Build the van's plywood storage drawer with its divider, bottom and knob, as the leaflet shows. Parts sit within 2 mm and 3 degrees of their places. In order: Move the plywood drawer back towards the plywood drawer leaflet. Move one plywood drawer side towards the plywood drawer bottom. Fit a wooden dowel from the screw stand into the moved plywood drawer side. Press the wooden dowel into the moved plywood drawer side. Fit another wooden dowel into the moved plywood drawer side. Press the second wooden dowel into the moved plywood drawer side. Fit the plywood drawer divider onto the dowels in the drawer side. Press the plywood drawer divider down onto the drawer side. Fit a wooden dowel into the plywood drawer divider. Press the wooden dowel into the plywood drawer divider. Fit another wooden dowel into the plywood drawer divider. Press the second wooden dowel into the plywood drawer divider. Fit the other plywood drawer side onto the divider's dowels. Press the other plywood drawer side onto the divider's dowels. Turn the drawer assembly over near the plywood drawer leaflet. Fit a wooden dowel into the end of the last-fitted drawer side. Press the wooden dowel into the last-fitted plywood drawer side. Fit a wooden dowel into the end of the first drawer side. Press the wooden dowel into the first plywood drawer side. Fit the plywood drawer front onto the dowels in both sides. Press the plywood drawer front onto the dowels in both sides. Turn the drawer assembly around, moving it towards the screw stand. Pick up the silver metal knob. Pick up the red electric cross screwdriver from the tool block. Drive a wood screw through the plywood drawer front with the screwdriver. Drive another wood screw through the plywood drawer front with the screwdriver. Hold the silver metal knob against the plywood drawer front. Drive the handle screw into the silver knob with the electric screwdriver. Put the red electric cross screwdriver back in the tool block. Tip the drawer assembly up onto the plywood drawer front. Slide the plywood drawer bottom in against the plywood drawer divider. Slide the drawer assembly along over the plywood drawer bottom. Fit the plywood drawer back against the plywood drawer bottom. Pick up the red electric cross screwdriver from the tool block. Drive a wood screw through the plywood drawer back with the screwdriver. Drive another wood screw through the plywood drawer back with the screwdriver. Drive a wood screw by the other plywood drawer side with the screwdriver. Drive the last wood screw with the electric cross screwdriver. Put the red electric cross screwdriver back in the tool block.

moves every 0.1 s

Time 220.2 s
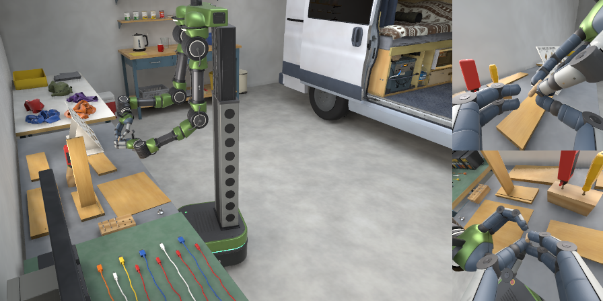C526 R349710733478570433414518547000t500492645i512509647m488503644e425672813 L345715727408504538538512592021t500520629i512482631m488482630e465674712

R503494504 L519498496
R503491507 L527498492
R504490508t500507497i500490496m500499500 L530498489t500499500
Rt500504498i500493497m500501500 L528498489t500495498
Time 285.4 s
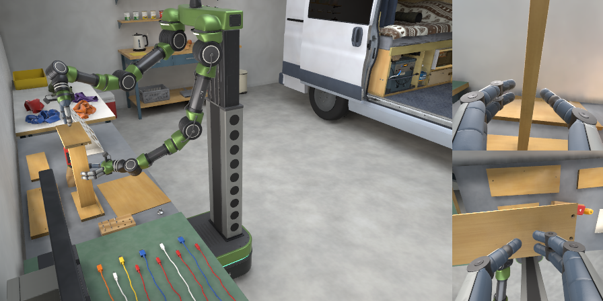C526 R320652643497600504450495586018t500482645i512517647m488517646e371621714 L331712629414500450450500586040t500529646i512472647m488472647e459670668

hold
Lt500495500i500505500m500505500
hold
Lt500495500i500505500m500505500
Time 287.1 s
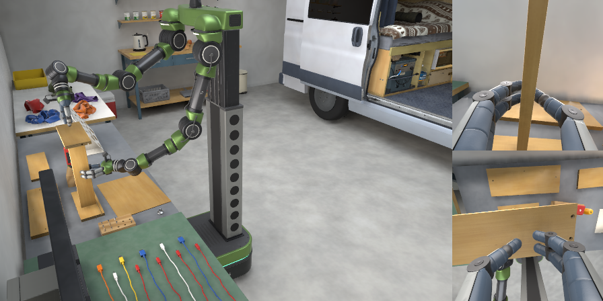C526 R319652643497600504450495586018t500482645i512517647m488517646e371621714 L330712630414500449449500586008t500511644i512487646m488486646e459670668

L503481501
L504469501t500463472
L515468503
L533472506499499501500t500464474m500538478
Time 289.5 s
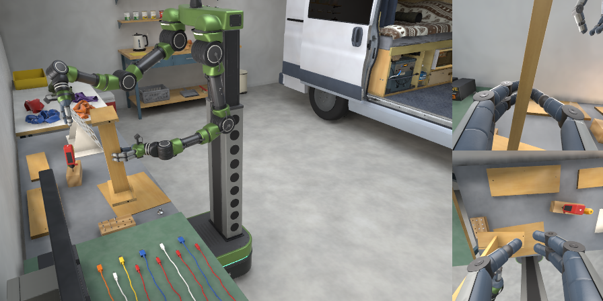C526 R320652643497600504450495586017t500482645i512517647m488517646e371621714 L373687625414500450450500586008t500510643i512487646m488485647e499672688

hold
L500497501
hold
B500500494
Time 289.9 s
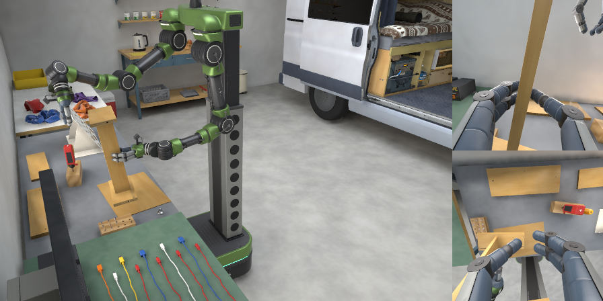C526 R319652643497600504450495586017t500482645i512517647m488517646e371621714 L373687625414500449449500586008t500510643i512487646m488485647e499672688

B500500485
Lt500466477m500539475 B500500474
B500500464
B499500454
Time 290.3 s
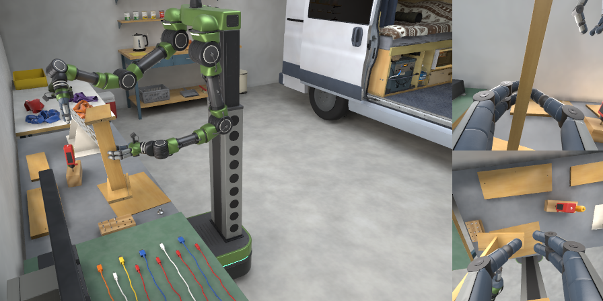C526 R313652654498600505456495590017t500482645i512517647m488517646e370621722 L365687632410500456456500590008t500510643i512487646m488485647e496672686

B499500446
B500500439
B500500433
B499500428
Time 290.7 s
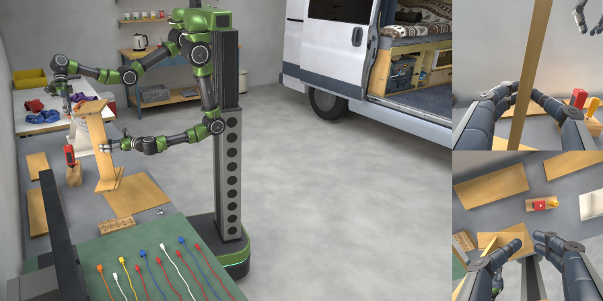C526 R303652680498600505471495595017t500482645i512517647m488517646e369621741 L351687651404500470470500596008t500510643i512487646m488485647e487672683

B499500424
B499500422
B499500421
B499500423
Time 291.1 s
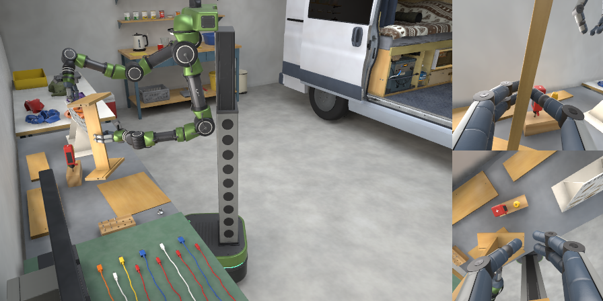C526 R295652727500600505497495600017t500482645i512517647m488517646e374621766 L333687686400500497497500600008t500510643i512487646m488485647e475672682

B500500425
B500500429
Lt500466478i500535478m500540474 B499500435
B499500442
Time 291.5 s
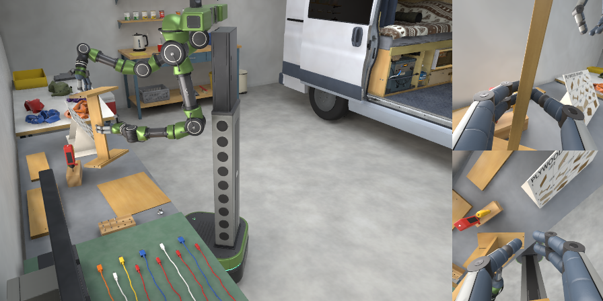C526 R298652767501600505518495598017t500482645i512517647m488517646e384621787 L326687719402500518518500598008t500511643i512487646m488485647e464672683

B500500450
B500500458
B499500468
B499500479
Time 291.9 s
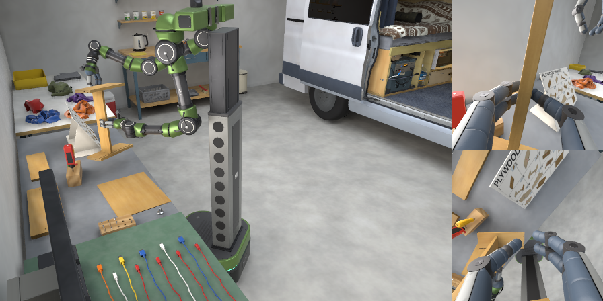C526 R304652790502600505531495595017t500482645i512517647m488517646e391621799 L326687738405500531531500595008t500511643i512487646m488485647e457672685

B500500489
hold
hold
hold
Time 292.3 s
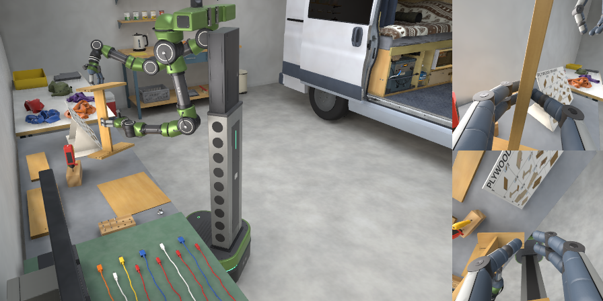C526 R305652793502600505533495594017t500482645i512517647m488517646e393621800 L326687741406500533533500594008t500511643i512487646m488485647e456672686

hold
hold
L504497501500500500500
L513493502496498500500
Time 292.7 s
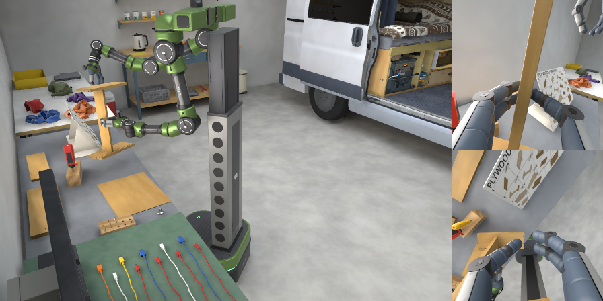C526 R305652793502600505533495594017t500482645i512517647m488517646e393621800 L326687741406500533533501594008t500511643i512487646m488485647e456672686

L524489504491496499500
L533487506485494499500
L536488508482493498500
L531490509481492499500
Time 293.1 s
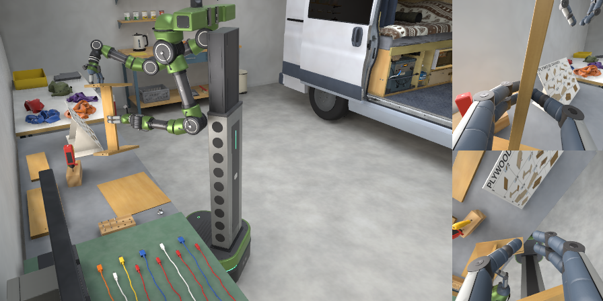C526 R305652793502600505533495594017t500482645i512517647m488517646e393621800 L337685743404508525526518595008t500511643i512487646m488485647e465669679

L525492509482493499500t500466479i500535478m500540473
L520494509484493500500
L517497509484493500500
L516499510484493499500t500465477
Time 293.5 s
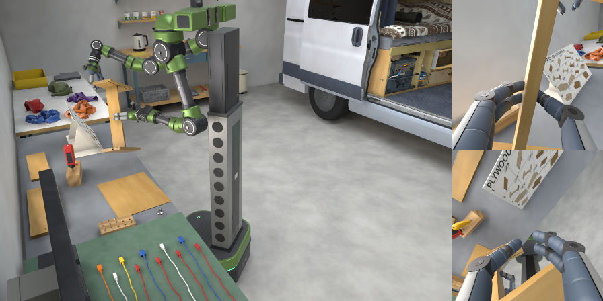C526 R305652793502600505533495594017t500482645i512517647m488517646e393621800 L344684746402513515519537591008t500513645i512489645m488487645e465667670

L516500511483493499500t500463475i500532479m500537475
L516501511481492499500
L514503512479491499500i500531481m500535477
L512504512479490499500
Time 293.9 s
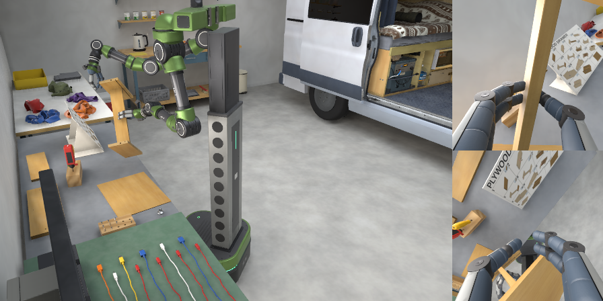C526 R305652793502600505533495594017t500482645i512517647m488517646e393621800 L349686750402518502512558581008t500514645i512490645m488488645e457668667

L510507513479490499500
L508508514479490499500
L506510514478490499500
L505511515478491499500
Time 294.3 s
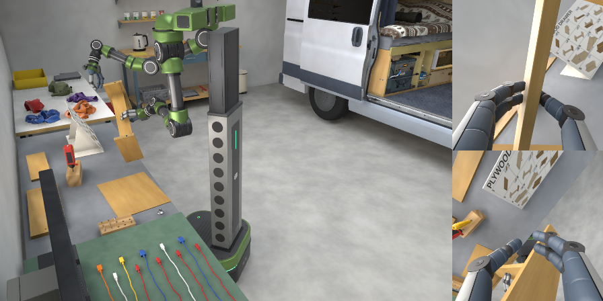C526 R305652793502600505533495594017t500482645i512517647m488517646e393621800 L351690755403517486504577564008t500514645i512490645m488488645e446672674

L503513515478491499500
L501515516479491499500
L499517516479491498500t500461474i500530482m500535478
L497519516479491498500
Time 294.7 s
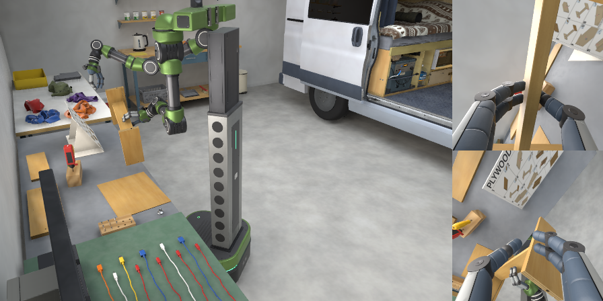C526 R305652793502600505533495594017t500482645i512517647m488517646e393621800 L351695759405514473500590544008t500514645i512490645m488489645e438674687

L493521516479491498500
L490523517479491498500
L486526518479491498500
L482528518479492498500
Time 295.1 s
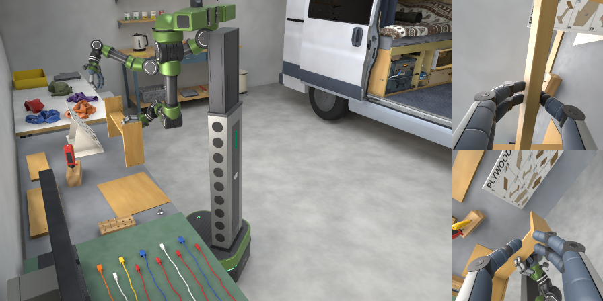C526 R305652793502600505533495594017t500482645i512517647m488517646e393621800 L346705766409506458499599516008t500514645i512490645m488489645e431672705

L481526515483493498500
L482521511487495499500
L488513506493497499500
L494506503t500460473m500533479
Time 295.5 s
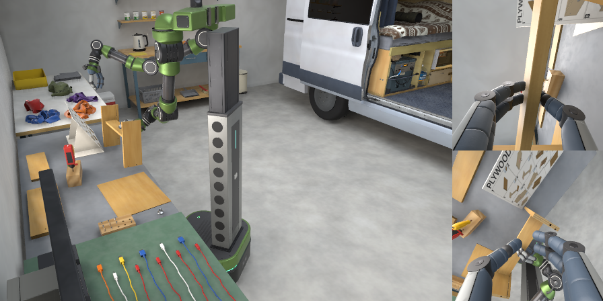C526 R305652793502600505533495594017t500482645i512517647m488517646e393621800 L340713770412500452499600501008t500515645i512490645m488489645e424668720

L499501500499500499500
hold
hold
hold
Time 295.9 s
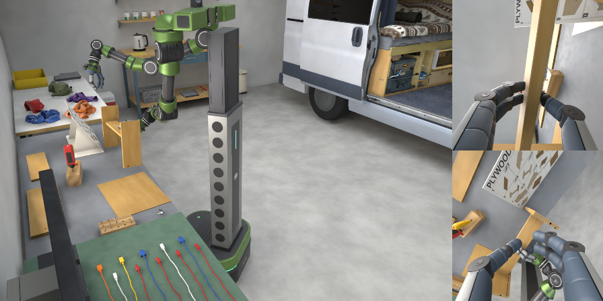C526 R305652793502600505533495594017t500482645i512517647m488517646e393622800 L340713769412500452500600500008t500514645i512490645m488489645e423667721

hold
L500504499504500498500
L500509498507500496500
L500511497507500496500
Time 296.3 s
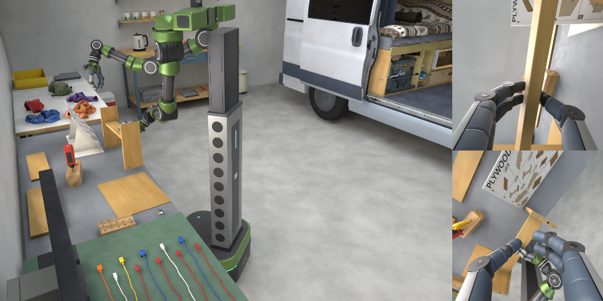C526 R305652793502600505533495594017t500482645i512517647m488517646e393621800 L339716769412506452504600505008t500515645i512490645m488489645e423668721

L501508498
L501506499502500499500
L501505499
hold
